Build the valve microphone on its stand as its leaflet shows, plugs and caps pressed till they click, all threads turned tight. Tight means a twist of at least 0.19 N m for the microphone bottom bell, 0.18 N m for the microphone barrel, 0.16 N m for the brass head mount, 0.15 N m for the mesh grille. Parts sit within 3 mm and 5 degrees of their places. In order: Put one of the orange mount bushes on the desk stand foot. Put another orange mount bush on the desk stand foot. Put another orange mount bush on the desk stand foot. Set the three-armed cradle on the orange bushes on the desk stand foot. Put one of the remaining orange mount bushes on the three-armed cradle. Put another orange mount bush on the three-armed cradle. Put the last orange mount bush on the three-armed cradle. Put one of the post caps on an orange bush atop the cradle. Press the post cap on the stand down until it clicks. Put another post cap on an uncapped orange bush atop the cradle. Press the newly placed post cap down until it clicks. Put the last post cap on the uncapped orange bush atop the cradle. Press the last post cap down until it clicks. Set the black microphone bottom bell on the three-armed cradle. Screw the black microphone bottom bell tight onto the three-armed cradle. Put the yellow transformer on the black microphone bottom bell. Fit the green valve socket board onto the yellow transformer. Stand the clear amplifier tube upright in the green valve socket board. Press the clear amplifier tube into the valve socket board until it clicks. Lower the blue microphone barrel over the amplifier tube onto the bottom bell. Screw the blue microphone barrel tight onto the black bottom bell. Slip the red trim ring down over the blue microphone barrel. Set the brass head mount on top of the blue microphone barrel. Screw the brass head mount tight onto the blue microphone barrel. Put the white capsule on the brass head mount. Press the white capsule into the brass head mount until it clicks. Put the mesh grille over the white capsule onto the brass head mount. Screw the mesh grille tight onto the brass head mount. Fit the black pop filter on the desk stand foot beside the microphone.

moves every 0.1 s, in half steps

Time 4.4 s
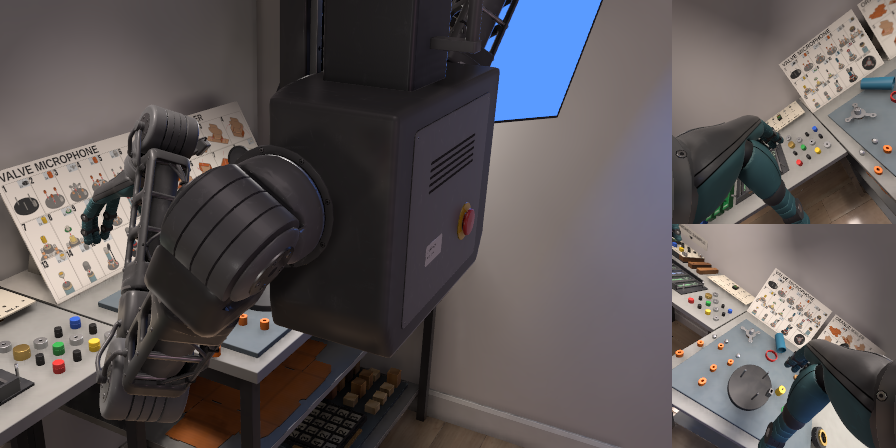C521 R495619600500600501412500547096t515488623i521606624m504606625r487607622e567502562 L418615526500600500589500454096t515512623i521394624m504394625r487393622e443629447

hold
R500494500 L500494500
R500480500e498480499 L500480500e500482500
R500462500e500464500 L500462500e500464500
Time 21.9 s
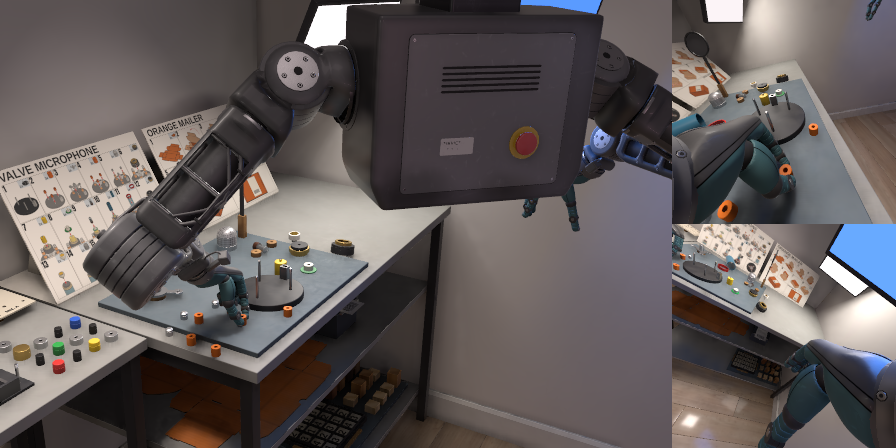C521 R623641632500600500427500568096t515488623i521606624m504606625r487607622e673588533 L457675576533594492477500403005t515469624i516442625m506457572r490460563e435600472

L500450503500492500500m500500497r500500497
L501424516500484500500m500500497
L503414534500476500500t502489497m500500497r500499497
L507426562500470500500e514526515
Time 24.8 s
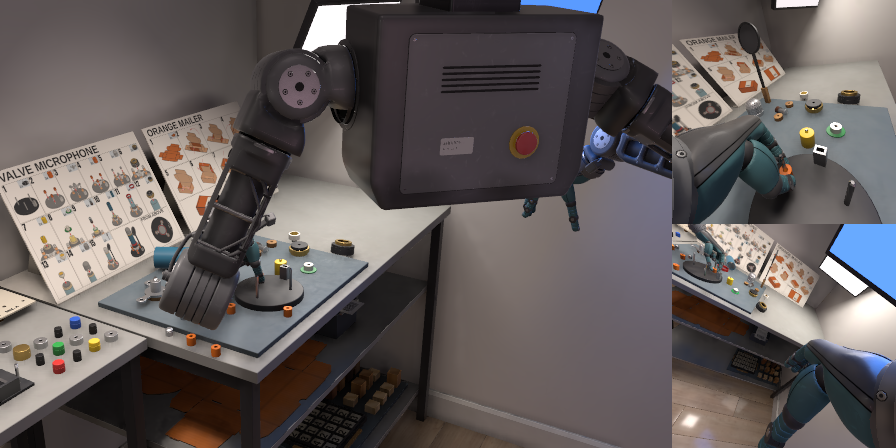C521 R623641632500600500427500568096t515488623i521606624m504606625r487607622e673588533 L461672618534593513529503404006t515469624i516442626m506455563r490457556e452623497

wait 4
L501502498t503489497
hold
hold
Lt501495499i501506498
Lt499500500i500501500
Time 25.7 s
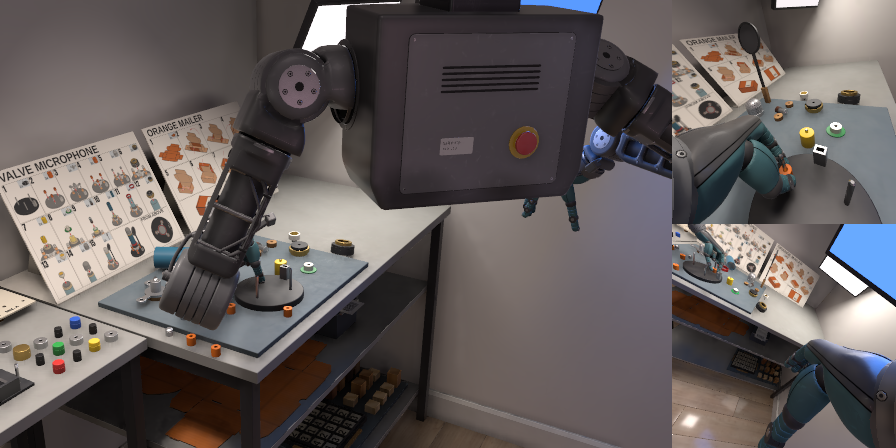C521 R623641632500600500427500568096t515488623i521606624m504606625r487607622e673588533 L461672618534593513529503404006t516469624i516442626m506455563r490457556e452623497

Lt500502500i500498500
Lt500504500i500496500
Lt500511500i499487499m500500502r500501502
Lt500508500i499486499m500503504r500502506
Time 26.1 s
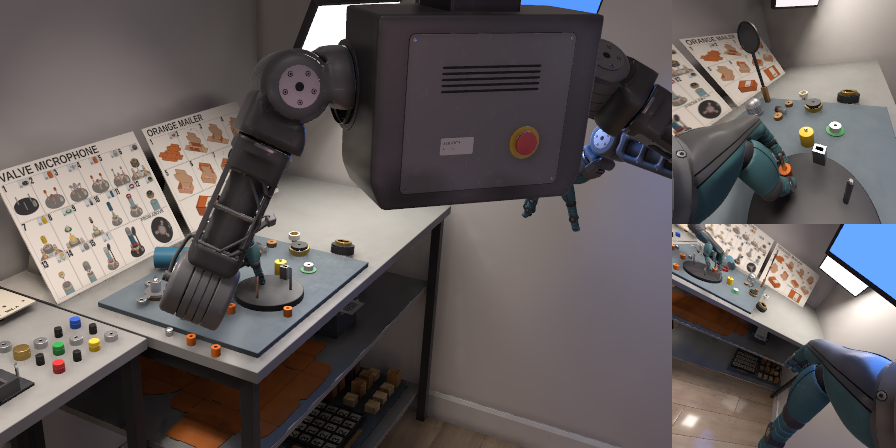C521 R623641632500600500427500568096t515488623i521606624m504606625r487607622e673588533 L461673617534593513529503404013t515473624i516436626m506455563r490457556e452623497

Li500492499m500501507r500503507
Lt500503500i500499500m500500506r500501506
L491494499t500501500m500499506r500500504
L477482494m500500504
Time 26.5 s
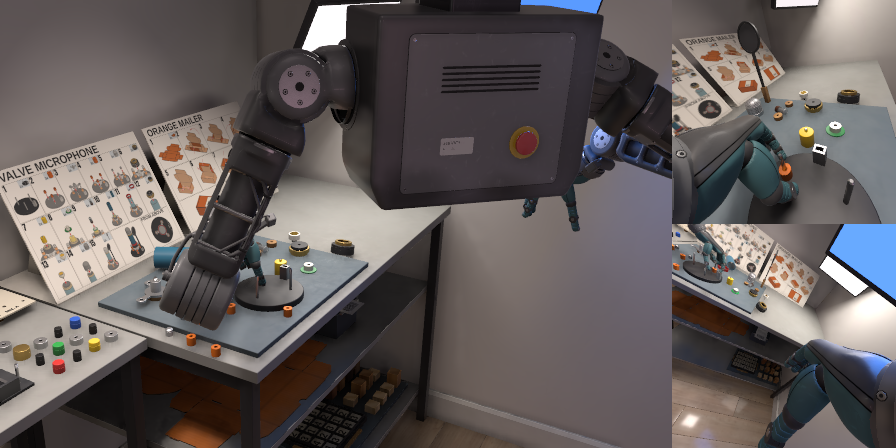C521 R623641632500600500427500568096t515488623i521606624m504606625r487607622e673588533 L461672617534593513529503404022t515479624i515428625m506456571r490459564e452622497

L464476474500504500500t500499500
L460480449499510502500m500500502
L461490428499518502500r500501501
L466498417497522500500
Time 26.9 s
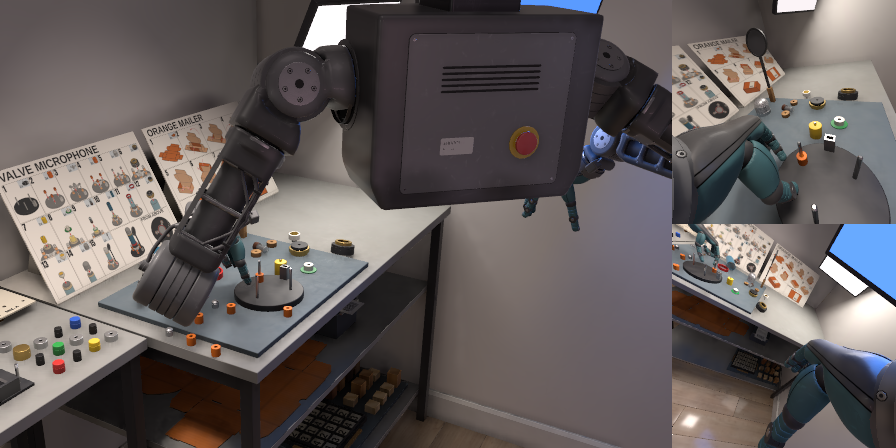C521 R623641632500600500427500568096t515488623i521606624m504606625r487607622e673588533 L454668608534593510523503403021t515478624i515428625m507457574r490460566e443616489

L470502412497522500500
L473504414497520500500e458436443
L476504426498518499500
L483502448498512499500
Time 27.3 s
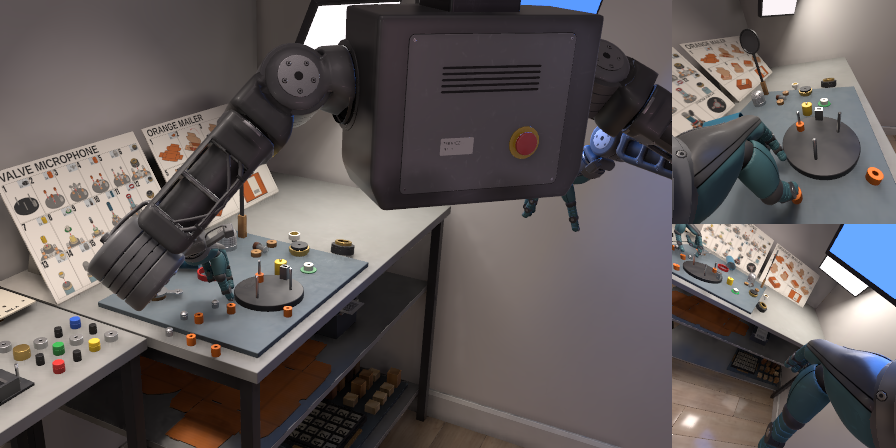C521 R623642632500600500427500568096t515488623i521606624m504606625r487607622e673588533 L448669591535594504508501400021t515478624i515428625m507457574r490460566e434603478

L489500470500508500500
hold
L500502497
L500500500
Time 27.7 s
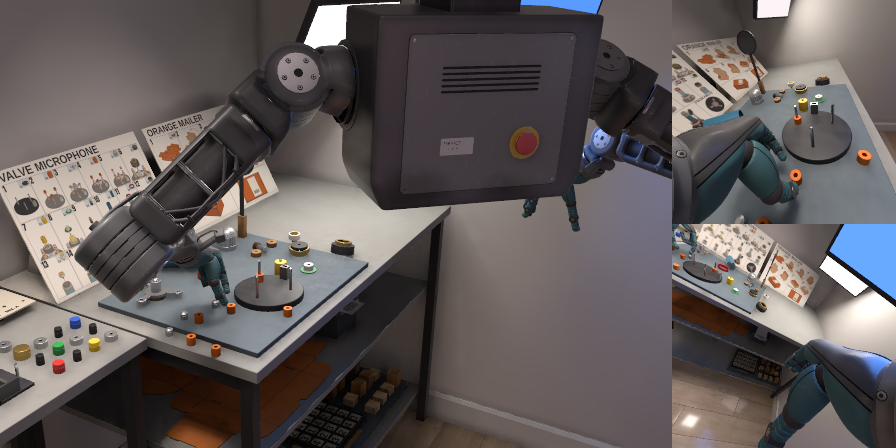C521 R623641632500600500427500568096t515488623i521606624m504606625r487607622e673588533 L447669587535594503505501400021t515478624i515428625m507457574r490460566e432599475

hold
hold
hold
L506516499499502502500
L513528499498504503500
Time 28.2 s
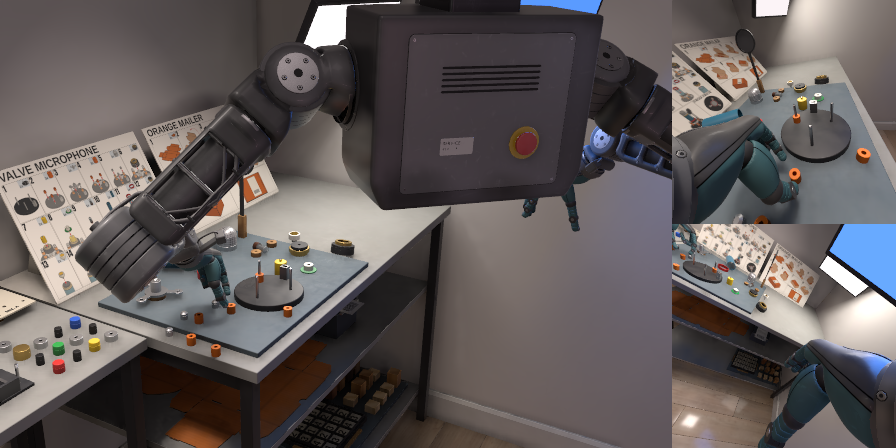C521 R623642632500600500427500568096t515488623i521606624m504606625r487607622e673588533 L447671587534594502504500400021t515478624i515428625m507457574r490460566e432599476

L514534500
L512528501
L507518500
hold
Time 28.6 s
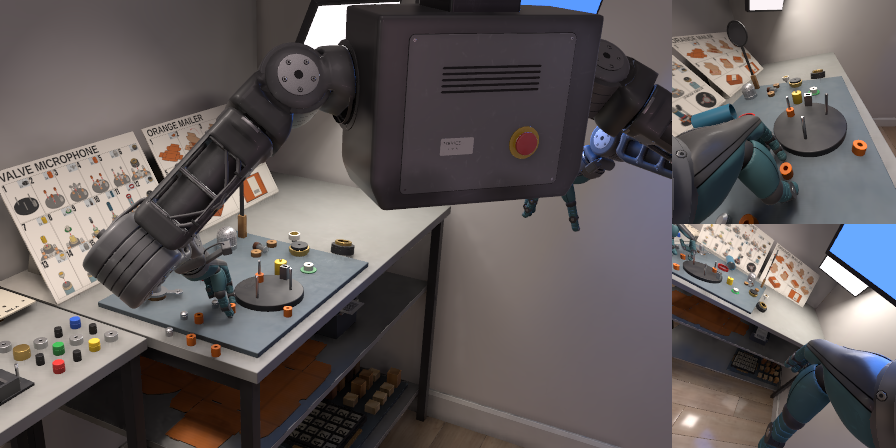C521 R623641632500600500427500568096t515488623i521606624m504606625r487607622e673588533 L450676587534594501503500400021t515478624i515428625m507457574r490460566e434602477

L500502500
hold
Lt500496500i500504500
hold
Lt500496500i500504500
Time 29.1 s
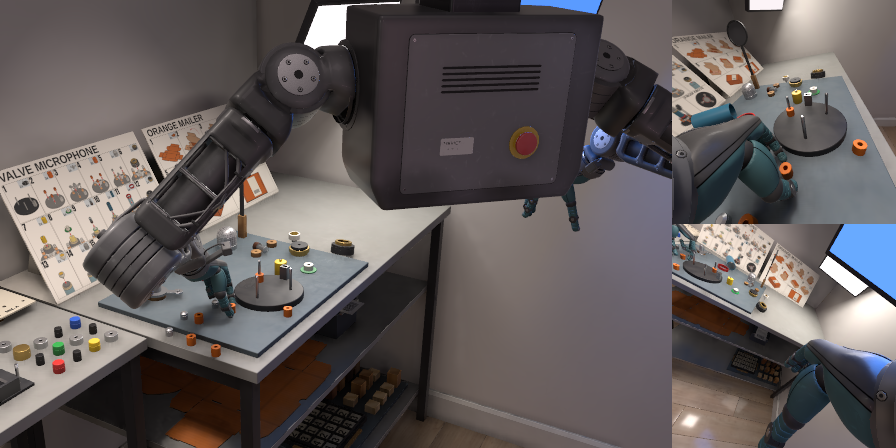C521 R623641632500600500427500568096t515488623i521606624m504606625r487607622e673588533 L450676587534594501503500400016t515475624i515431625m507457574r490460566e434602477

Lt500497500i500504500
Lt500497500i500504500
Lt500497500i500504500
Lt499497500i500504500
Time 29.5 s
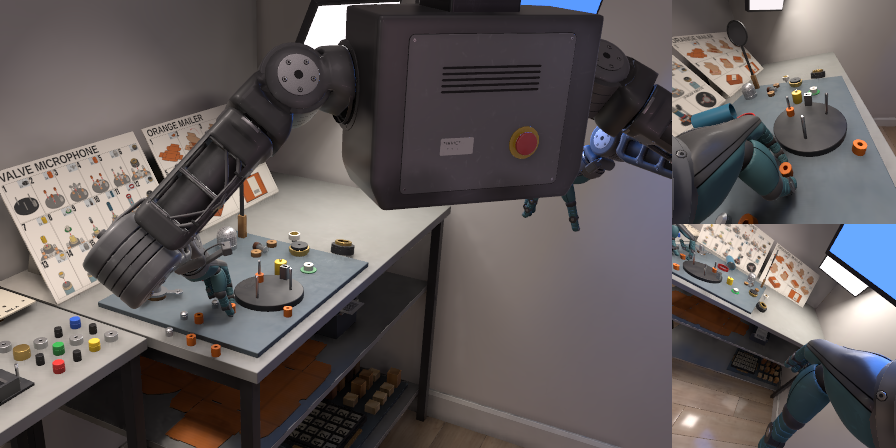C521 R623641632500600500427500568096t515488623i521606624m504606625r487607622e673588533 L450676587534594501503500400011t516472624i515436625m507457574r490460566e434602477

Lt499497500i500504500
Lt499497500i500505500
Lt500502500i500505500
Lt500499500i500502500
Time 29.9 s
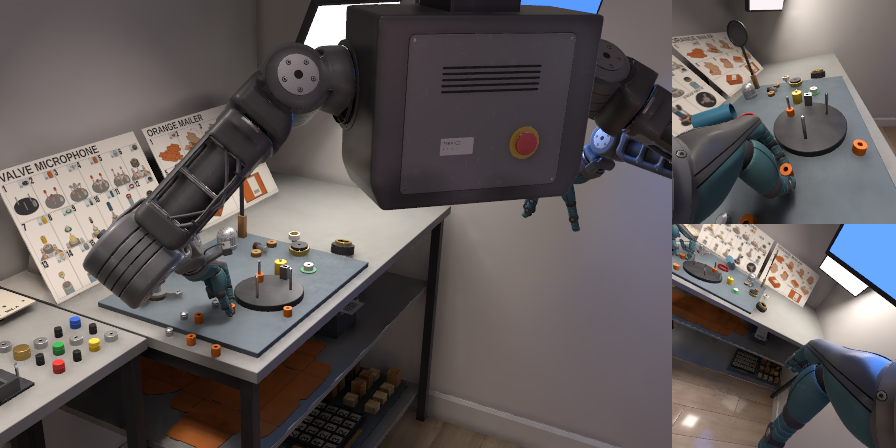C521 R623641632500600500427500568096t515488623i521606624m504606625r487607622e673588533 L450676587534594501503500400008t515471624i516440626m507457575r490460566e434602477

Lt501494498i501504498m500500499r500499499
Lt501490498i501506498m500500497r500500497
Lt501493498i501504498
L500496500t501493499i501506499m500500497r500500497
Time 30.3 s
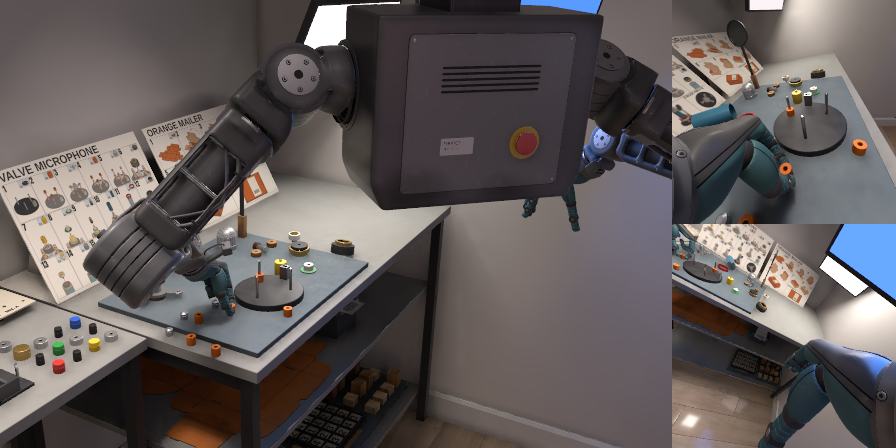C521 R623641632500600500427500568096t515488623i521606624m504606625r487607622e673588533 L450676587534594501503500400006t515469624i516440625m507456572r490460564e434602477

L500476500t501494499i501506498m500500497r500500497
L500450500m500500497r500500497
L500420503
L507408507m500500497r500499498
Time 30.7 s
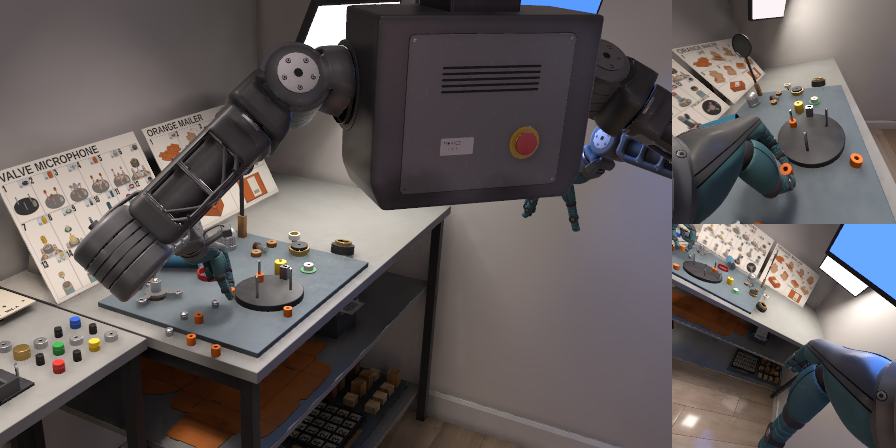C521 R623641632500600500427500568096t515488623i521606624m504606625r487607622e673588533 L450664587533594501503500400006t515469624i516440625m507456569r490460560e432599475

L532422528
L555452547t501493498i501507498m500500497r500499498
L562486551m500500497r500499498
L550506541m500499498
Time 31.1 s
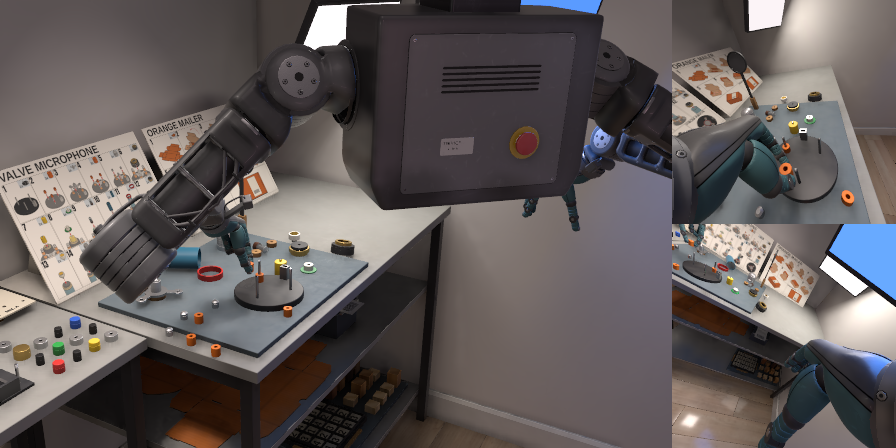C521 R623641632500600500427500568096t515488623i521606624m504606625r487607622e673588533 L460656596533594501503500400006t515469624i516440625m507456565r490458558e431602480

L526510521t500496499i500504499
L511504508m500500501r500500501
L502502501
Lt501496499m500500502
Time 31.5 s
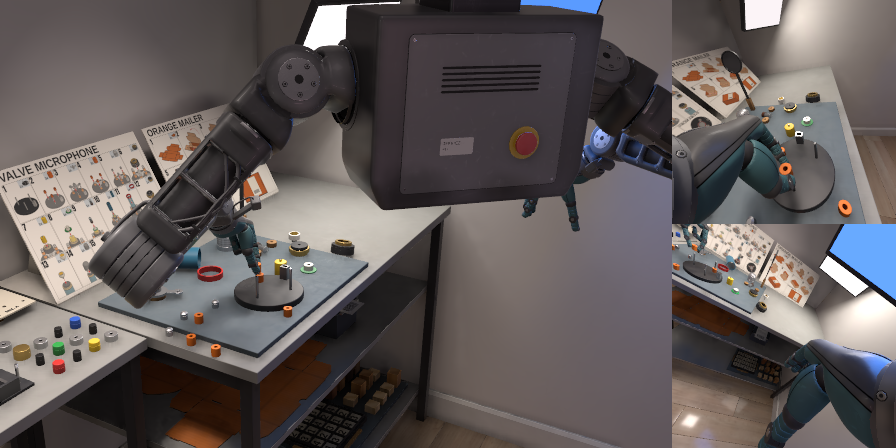C521 R623641632500600500427500568096t515488623i521606624m504606625r487607622e673588533 L462657598533594501503500400006t515469624i516440625m507456565r490458558e433606483

hold
hold
L500508500501500498500
L500518500502500497500
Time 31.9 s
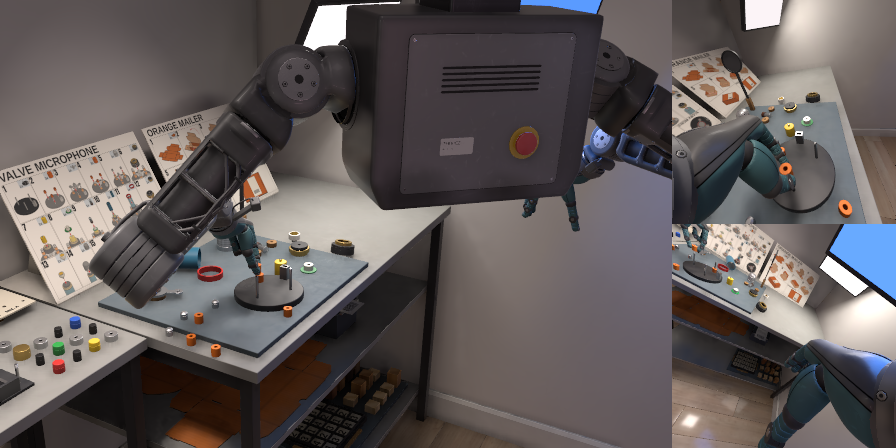C521 R623641632500600500427500568096t515488623i521606624m504606625r487607622e673588533 L462658598534594502503500400006t515469624i516440625m507456566r490458558e433606483

L500526500
L500530500
L500542500
L500554500
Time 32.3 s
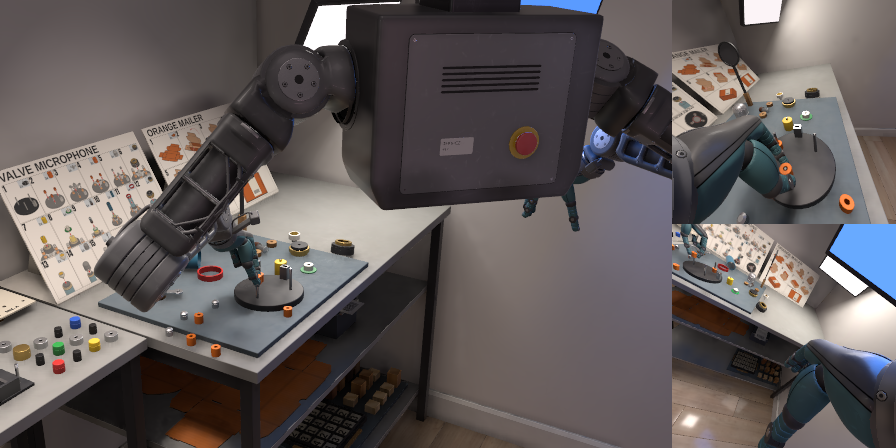C521 R623641632500600500427500568096t515488623i521606624m504606625r487607622e673588533 L462666598535594502503501400006t515469624i516440625m507456566r490458558e435607483

L500552500
L500540500
L500522500
hold
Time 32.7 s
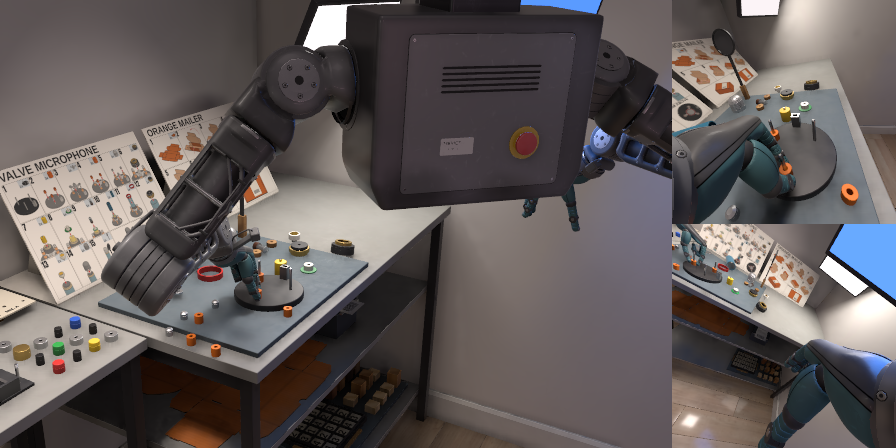C521 R623641632500600500427500568096t515488623i521606624m504606625r487607622e673588533 L462673598535594502503501400007t515469624i516440625m507456566r490458558e437609485

hold
Lt500497499i501504499r500500501
Lt500499500i500501500r500500501
Lt500501500i500499500r500500499
Lt500503500i499497500r500500499
Lt500505500i499495500
Lt500509500i499490500m500501503r500501504
Lt500506500i500492500m500501505r500501505
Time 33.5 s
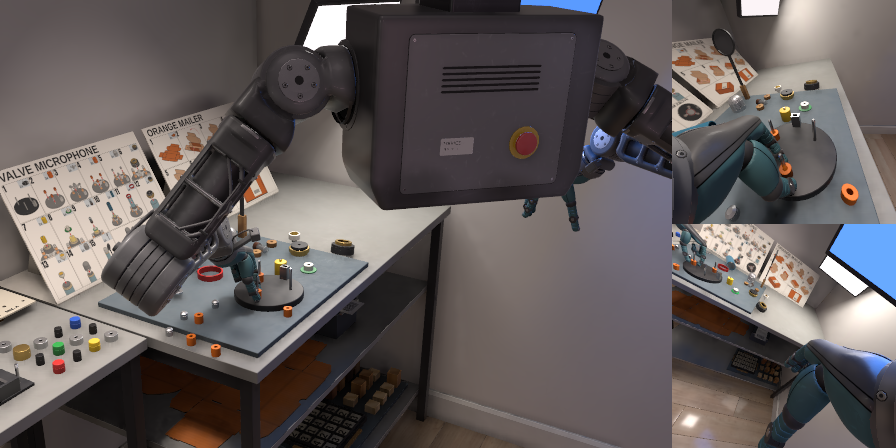C521 R623641632500600500427500568096t515488623i521606624m504606625r487607622e673588533 L462673598535594502503501400015t515475624i515434626m507456567r490459559e437609484

Lt500503500m499501505r500501505
Lr500501504
Lm500500502
L496498499m500500502
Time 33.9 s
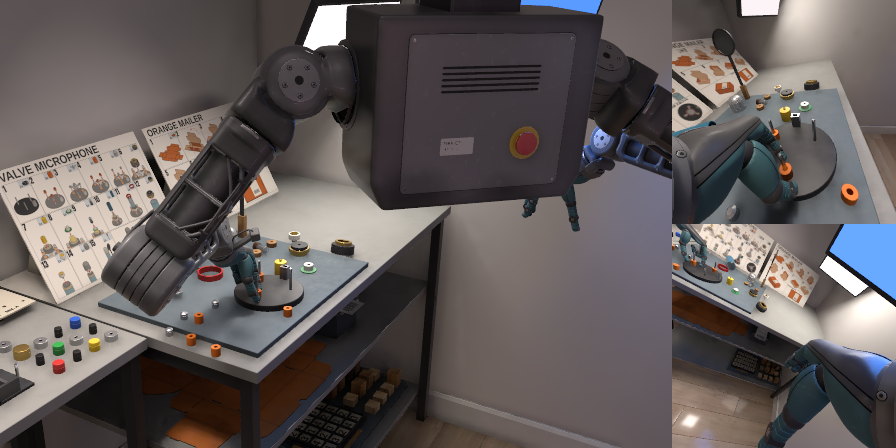C521 R623641632500600500427500568096t515488623i521606624m504606625r487607622e673588533 L462673598535594502503501400020t515478624i515429626m506457572r490460565e437609484

L480484498
L465464497
L479436492500504500500
L507422487500512500500e472468487
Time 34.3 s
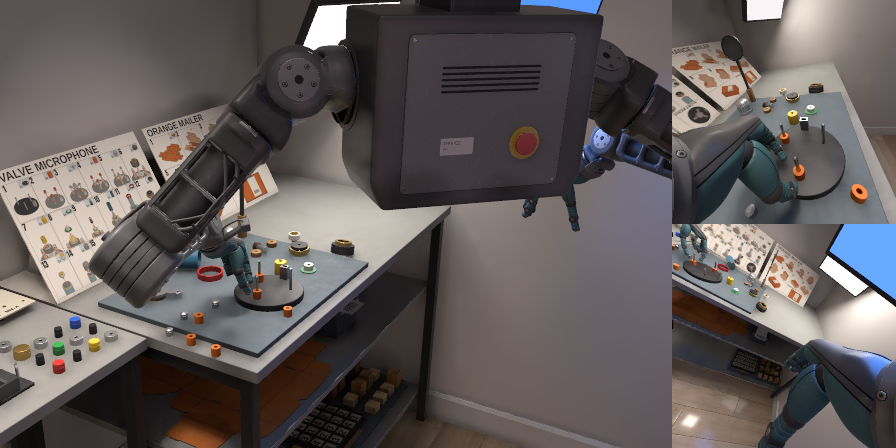C521 R623641632500600500427500568096t515488623i521606624m504606625r487607622e673588533 L457666597535594502502501400020t515478624i515428626m506457574r490460565e432605483

L530436485500524500500
L538462485500534500500
L542484483500540500500
L544496483500542500500
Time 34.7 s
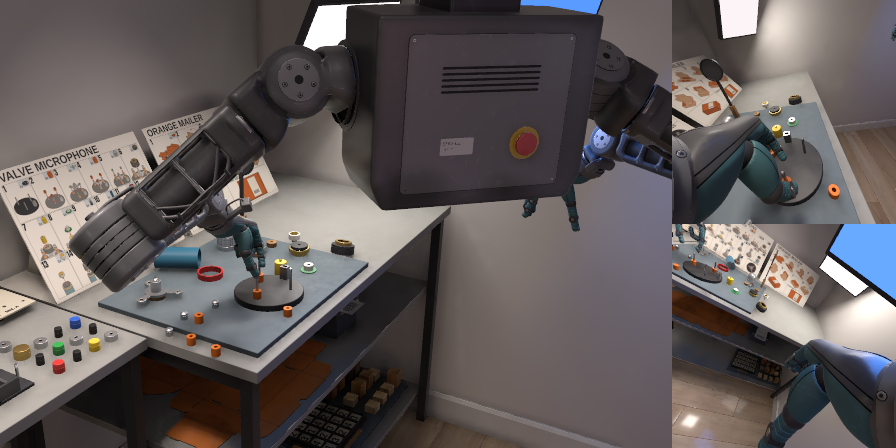C521 R623641632500600500427500568096t515488623i521606624m504606625r487607622e673588533 L464656593534594495481501402020t515478624i515428626m506457574r490460565e426600485

L546510481498542499500
L542520483498540499500
L535530486500540500500
L528538488500540500500
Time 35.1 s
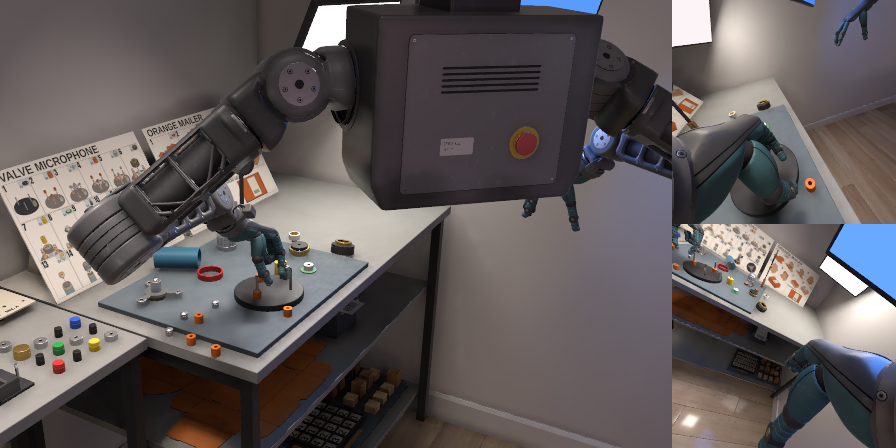C521 R623641632500600500427500568096t515488623i521606624m504606625r487607622e673588533 L473660589531594485454501411020t515478624i515428626m506457574r490460565e425600490

L523540492500538500500
L517538493500534500500
L512528494499526502500
L507518497499516502500
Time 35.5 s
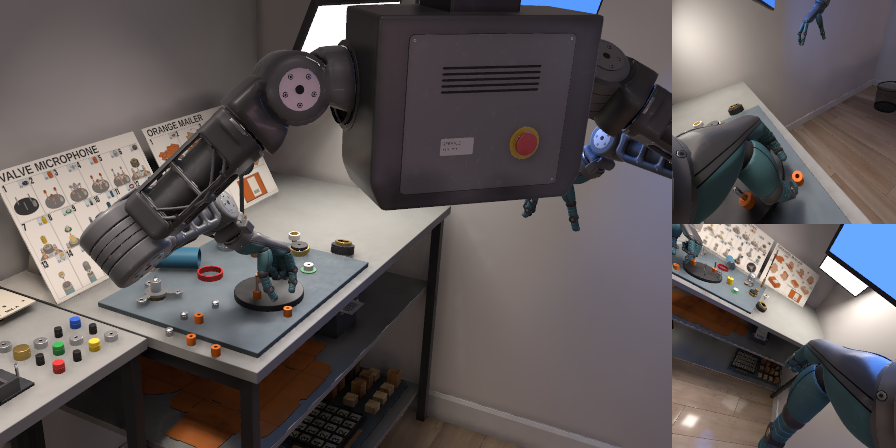C521 R623641632500600500427500568096t515488623i521606624m504606625r487607622e673588533 L476667588526594478434500425020t515478624i515428626m506457574r490460565e426605497

L503508500
L500504500500502500500
hold
L500500500
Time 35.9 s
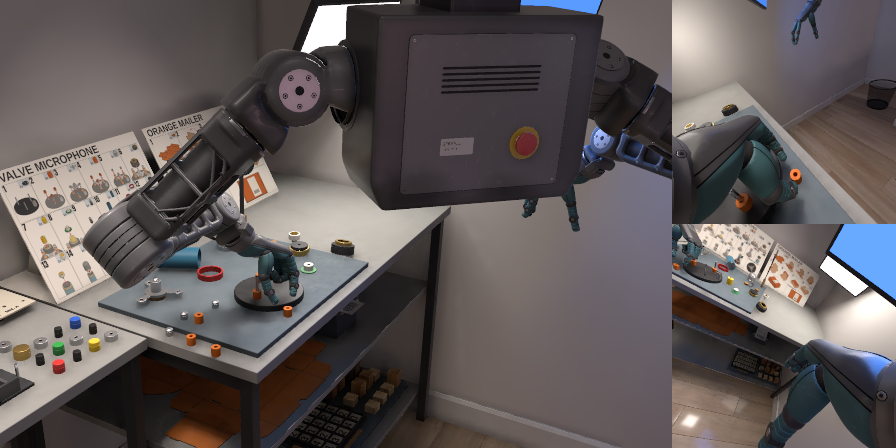C521 R623641632500600500427500568096t515488623i521606624m504606625r487607622e673588533 L477669588525594477432500427020t515478624i515428626m506457574r490460565e427605498

hold
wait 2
L505516496
L510530493
L513536492
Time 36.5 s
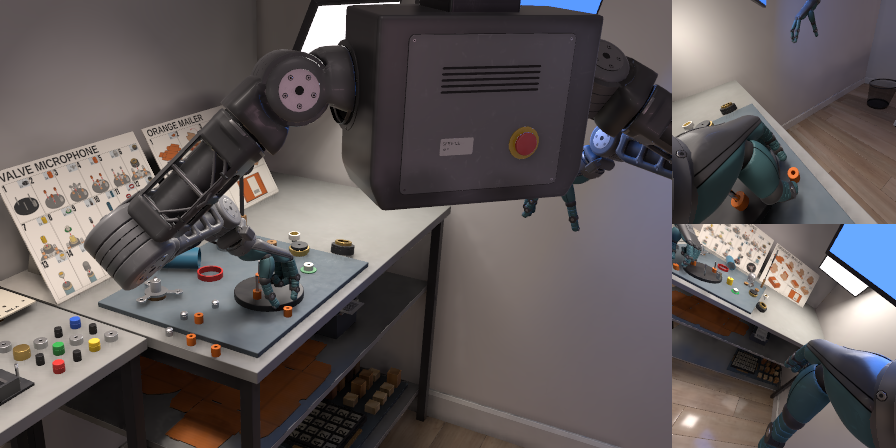C521 R623641632500600500427500568096t515488623i521606624m504606625r487607622e673588533 L478671587525594477432500427020t515478624i515428626m506457574r490460565e428606497

L510530493501500498500
L503520495
hold
hold
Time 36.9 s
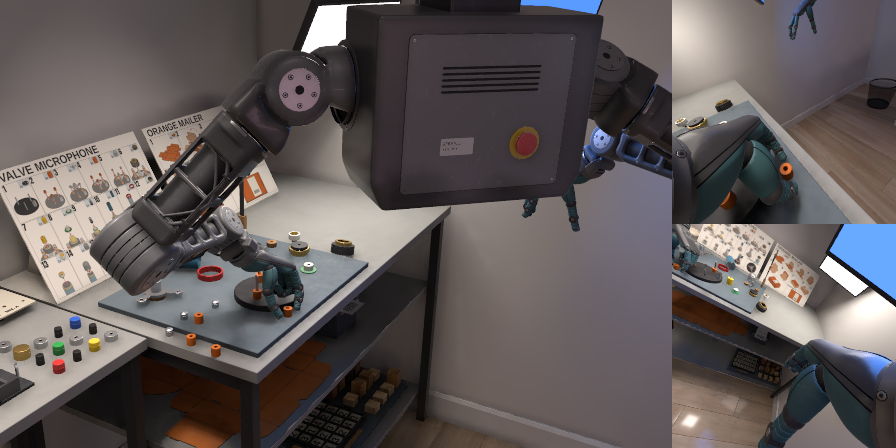C521 R623641632500600500427500568096t515488623i521606624m504606625r487607622e673588533 L479676586525594477432501427020t515478624i515428626m506457574r490460565e429608497

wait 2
Lt500496500i500506500
hold
Lt500496500i500506500
Lt500496500i500506500
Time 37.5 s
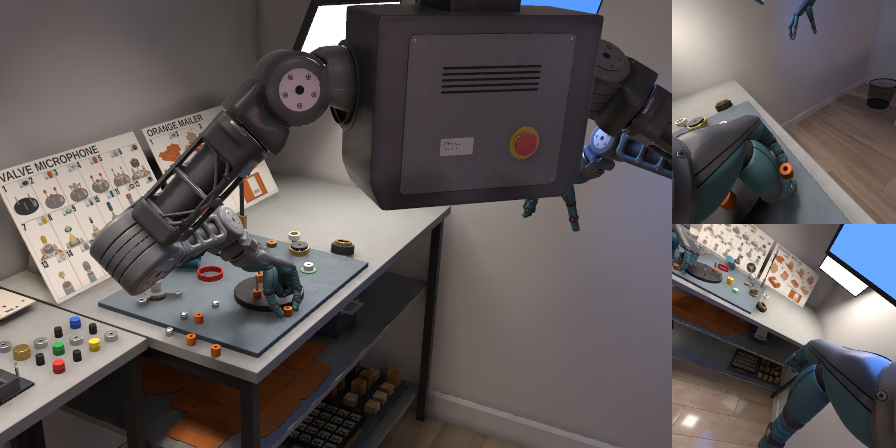C521 R623641632500600500427500568096t515488623i521606624m504606625r487607622e673588533 L479676586525594477432501427014t515474624i515434626m506457574r490460565e429608497

Li500506500
Lt500497500i501506500
Lt500496500i501506500
Lt500496500i501506500
